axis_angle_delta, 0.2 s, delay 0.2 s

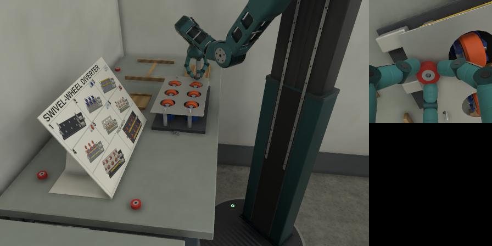R -3 -439 100, 0 0 -100, 100 -8 0, 24, tips 0 -23 152, 16 9 151, -17 10 151. Base. Camera 805 467 632, -53 -65 -55, -78 63 1

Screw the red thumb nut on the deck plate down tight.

position: -0.3 0.0 0.1; rotation: 0.01 -0.01 -1.00 0.8; gripper: 2.8; thumb: 0.0 -0.1 0.0; index: 0.2 0.1 -0.1; middle: -0.1 0.0 -0.2
